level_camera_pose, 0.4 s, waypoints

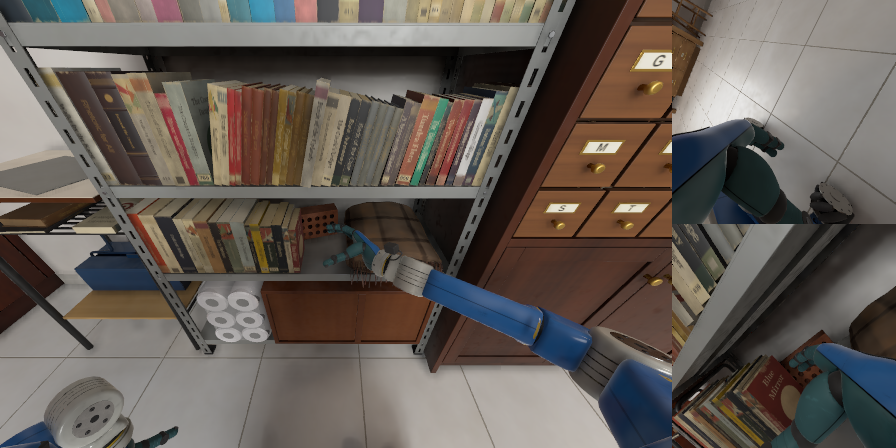R -25 376 452, -100 8 2, 2 0 100, 96, tips 15 -23 116, 21 117 116, 4 122 114. L -346 637 84, 30 91 29, 14 -34 93, 96, tips 15 12 123, 21 -106 124, 4 -106 125. Base. Head 0 34. Camera 999, 0 57 82, 100 0 0
R494594363400508502502500600096t500500500i500500500m500500500 L414659271530591529514466593096t500500500i500500500m500500500 B500500500 E500500

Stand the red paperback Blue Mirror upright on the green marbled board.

R490595381400509502502500600096t500493496i500507496m500503500 L414659271530591529515465593096
